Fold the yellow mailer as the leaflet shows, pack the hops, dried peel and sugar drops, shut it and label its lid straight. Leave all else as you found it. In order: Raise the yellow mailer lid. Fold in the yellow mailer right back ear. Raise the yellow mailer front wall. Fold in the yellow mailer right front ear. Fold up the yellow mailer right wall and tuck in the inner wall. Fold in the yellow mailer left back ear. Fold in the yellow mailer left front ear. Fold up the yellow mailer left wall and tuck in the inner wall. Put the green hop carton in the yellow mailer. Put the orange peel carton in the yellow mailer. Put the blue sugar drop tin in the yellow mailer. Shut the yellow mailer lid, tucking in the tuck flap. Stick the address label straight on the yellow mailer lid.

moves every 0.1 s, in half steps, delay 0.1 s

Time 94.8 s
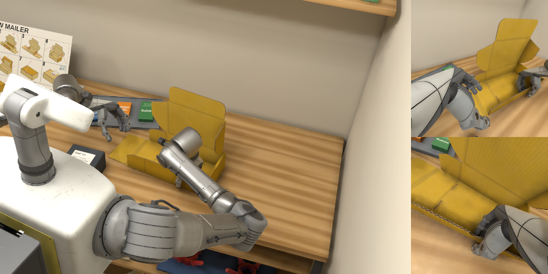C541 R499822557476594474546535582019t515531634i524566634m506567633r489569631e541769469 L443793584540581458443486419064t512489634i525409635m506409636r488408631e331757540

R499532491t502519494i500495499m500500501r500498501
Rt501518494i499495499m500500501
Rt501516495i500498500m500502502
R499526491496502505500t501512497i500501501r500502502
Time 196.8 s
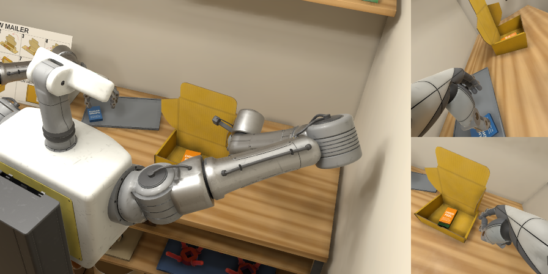C541 R534778543468595492540521589000t527585602i531619631m505544570r489541563e579680457 L418803634501600499403501476068t512492634i525407635m506407636r489406631e330738571

L455508541501490502500
L485500513501496502500
L499498498
hold
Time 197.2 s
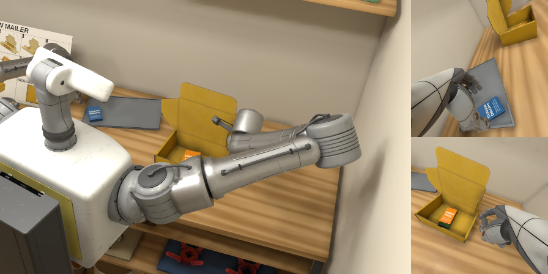C541 R534778543468595492540521589000t527585602i531619631m505544570r489541563e579680457 L410805642500600500404500471068t512492634i525407635m506407636r489406631e330738571

hold
hold
L503498498
hold
hold
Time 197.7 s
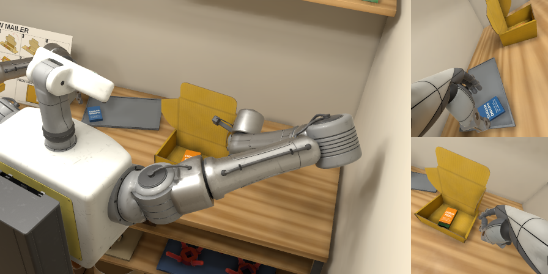C541 R534778543468595492540521589000t527585602i531619631m505544570r489541563e579680457 L411805641500600500404500471068t512492634i525407635m506407636r489406631e330738571

hold
L502516496t500499500
L502536496i500501500m500501500r500501500
L503546498t500496500i500502500
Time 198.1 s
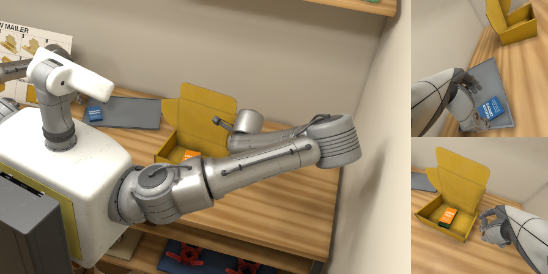C541 R534778543468595492540521589000t527585602i531619631m505544570r489541563e579680457 L411807641500600500404500471068t512491634i525407635m506407636r489406631e330739571

L503542498t500499500i500501500m500502500
L503536498t500497500i500501500r500501500
L501530497t500493500i500505500m500503500r500502500
L501528497t500499500i500501500m500501500
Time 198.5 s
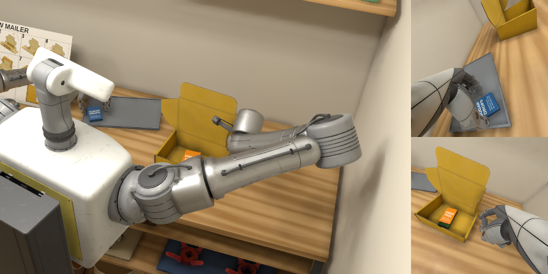C541 R534778543468595492540521589000t527585602i531619631m505544570r489541563e579680457 L412816641500600500404500471063t512489634i525409635m506409636r489408631e333744570

L499526496
L501514497i500499500
hold
L501498497
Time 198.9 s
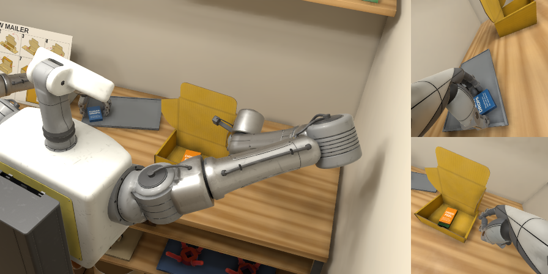C541 R534778543468595492540521589000t527585602i531619631m505544570r489541563e579680457 L412821641500600500404500471061t512488634i525410635m506410636r489409631e334747570

Lt500499500i500502500m500502500r500502500
Lt500497500r500503500
Lt500491499i500505499m500503499
Lt501485498i499508499m500505499
Lt501488498r500503500
Lt500502500i500499500m500499500
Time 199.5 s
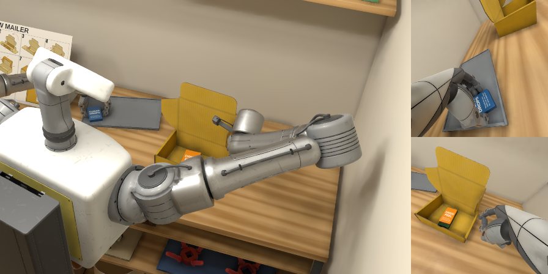C541 R534778543468595492540521589000t527585602i531619631m505544570r489541563e579680457 L412821641500600500404500471049t514480633i525415635m506413635r489412631e334747570

Lt499502501i500500501m500500501r500501500
Lt500495500i500504500m500502500r500504500
Lt501487498i500508499m500505499r500503500
Lt501483497i500510499m500505499r500506500
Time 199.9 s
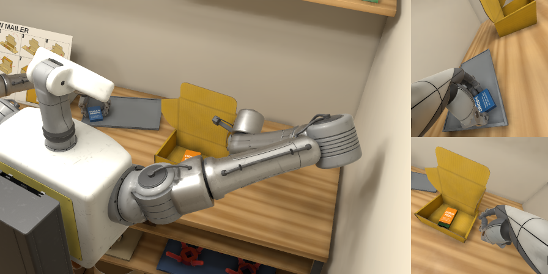C541 R534778543468595492540521589000t527585602i531619631m505544570r489541563e579680457 L412821641500600500404500471048t514480634i524415635m506414635r489414631e334747570

Lt501485497r500503499
Lt501484497i499510499m500505499
Lt501484497r500503499
Lt501484497r500502500
Lt501484497
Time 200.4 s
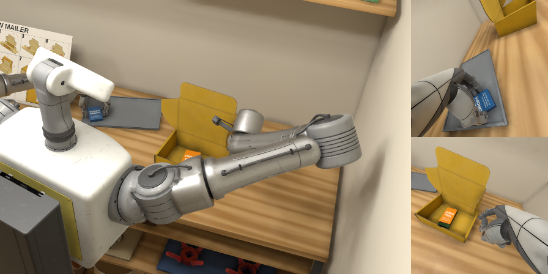C541 R534778543468595492540521589000t527585602i531619631m505544570r489541563e579680457 L412821641500600500404500471045t514478634i525417635m506416635r489417631e334747570

Lt501484497
L499492498t501484497
L499468498t501484497
L501442497t501484497e491466508
L501428497t501484497
L501430497t501484497
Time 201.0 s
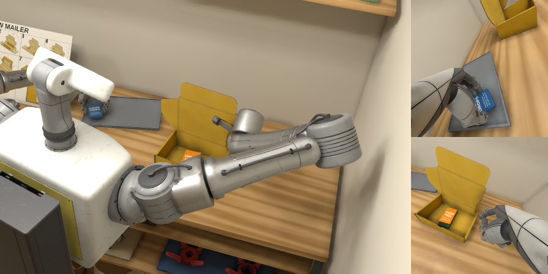C541 R534778543468595492540521589000t527585602i531619631m505544570r489541563e579680457 L412815641500600501404500471045t514478634i525417635m506416635r489417631e332743570

L501454497t501484497
Lt501484497
Lt500484497
Lt500484497
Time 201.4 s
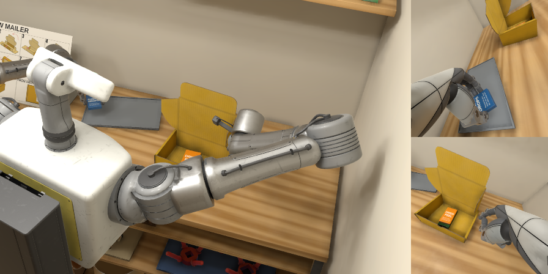C541 R534778543468595492540521589000t527585602i531619631m505544570r489541563e579680457 L412806641500600501404500471045t514478634i525417635m506416635r489417631e330738571

L505494494500502500500t500484497
L536486471500510500500t500484497
L567476446500520500500t500484497
L583472433500526500500t500484497
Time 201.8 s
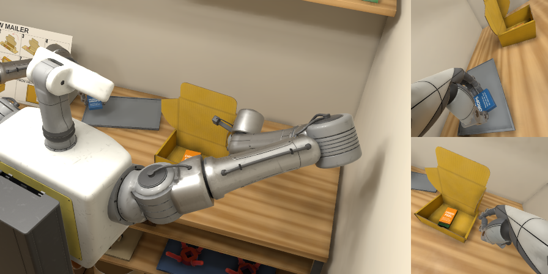C541 R534778543468595492540521589000t527585602i531619631m505544570r489541563e579680457 L414805639500600500404500474045t514478634i525417635m506416635r489417631e331738571

L584470432500526500500t500484497
L584472432500526500500t500484497
L584472432500526500500t500484497
L580476430499526498500t500484497
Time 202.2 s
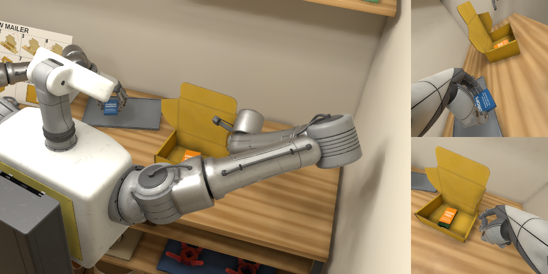C541 R534778543468595492540521589000t527585602i531619631m505544570r489541563e579680457 L432800625500600501400500492045t514478634i525417635m506416635r489417631e336740574

L579478424499526498500t500484497
L571482420500526500500t500484497e544508521
L566486413500526500500t500484497
L565490411499526498500t500484497
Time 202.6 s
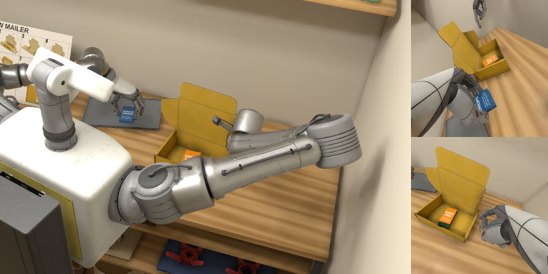C541 R534778543468595492540521589000t527585602i531619631m505544570r489541563e579680457 L449795610500600501401500511045t514478634i525417635m506416635r489417631e344742578

L567494415497524499500t500484497
L579496428498516501500t500484497
L591498442t500484497
L597500455t500484497
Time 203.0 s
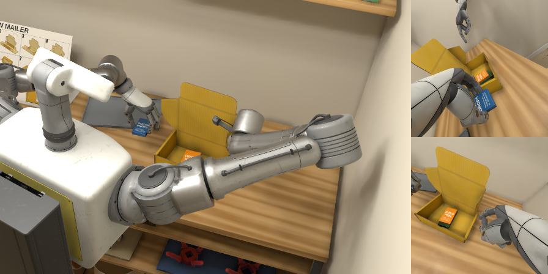C541 R534778543468595492540521589000t527585602i531619631m505544570r489541563e579680457 L464794593500600500404499527045t514478634i525417635m506416635r489417631e355746582

L601500460501500497500t500484497
L602500461t500484497
L602502464t500484497
L598512466t500484497
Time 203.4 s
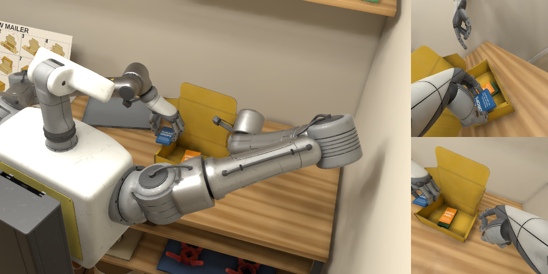C541 R534778543468595492540521589000t527585602i531619631m505544570r489541563e579680457 L485795584500600500404500528045t514478634i525417635m506416635r489417631e375752584

L590526472t500484497m500504500
L560558485t500484497
L526584499t500484497
L505572504t500484497
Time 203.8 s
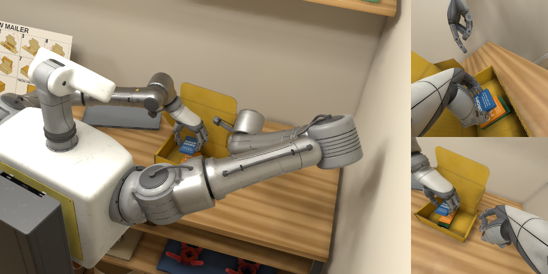C541 R534778543468595492540521589000t527585602i531619631m505544570r489541563e579680457 L504801579499600500404499528045t514478634i525417635m506416636r489417631e393757582

L496540505t500484497r500502500
L496524501t500484497
L496522501t500484497
L497512499t499484497
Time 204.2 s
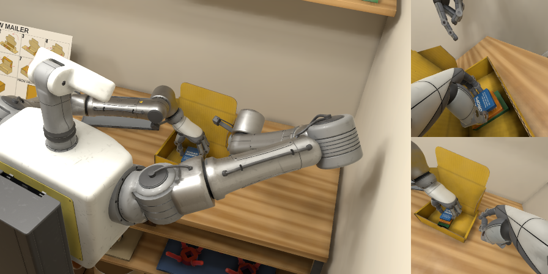C541 R534778543468595492540521589000t527585602i531619631m505544570r489541563e579680457 L505813579500600500404500528045t514478634i525417635m506416636r489417631e394762579

L497504499t500488498i500507499m500503499
Lt500496500i500502500m500501500r500501500
Lt500501500i500499500m500499500r500499500
hold
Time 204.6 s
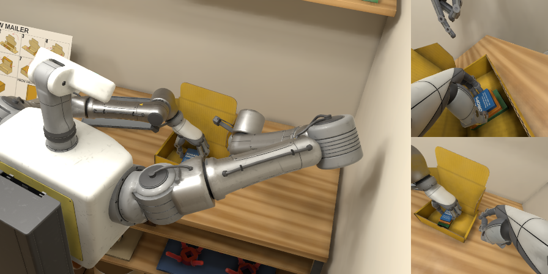C541 R534778543468594492540521589000t527585602i531619631m505544570r489541563e579680457 L505815579500600501404500528046t514479634i525417635m506416636r489417631e394763578

Li500499500m500499500r500498500
Lt500501500i500499500m500499500
Li500498500m500498500r500498500
Lt500501500
Lt500501500
Lt499505500i500498500m500498500r500497500
Lm500499500
Li500499500r500498500
